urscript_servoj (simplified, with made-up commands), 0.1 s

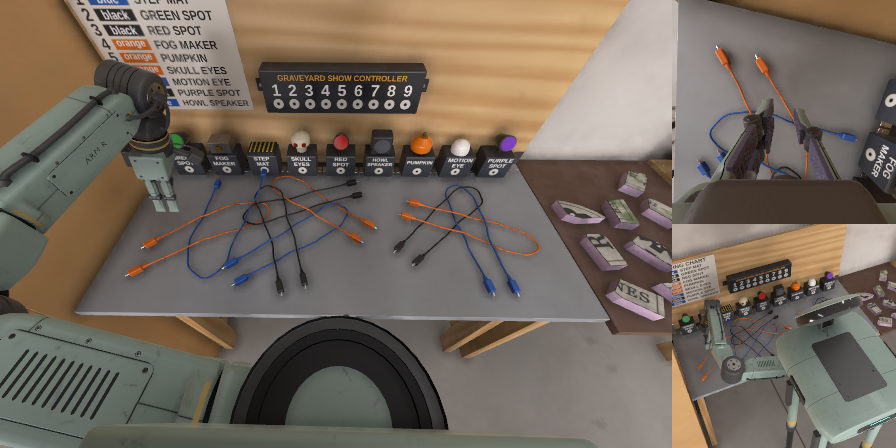R joints -88 101 84 96 -87 -100 -109, 620 389 104, -6 25 -97, 98 21 0, 26. Torso joints 617. Base. Head 1 53. Camera 230 1 538, 60 1 -80, 2 -100 0
servoj([-1.5318, 1.7602, 1.4722, 1.6778, -1.5231, -1.7428, -1.9100])
rq_move(199)
set_torso([0.617])
set_base([0.000, 0.000, 0.0000])
set_head([0.0216, 0.9261])

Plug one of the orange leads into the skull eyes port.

servoj([-1.5592, 1.8007, 1.5389, 1.5938, -1.5799, -1.7424, -2.1266])
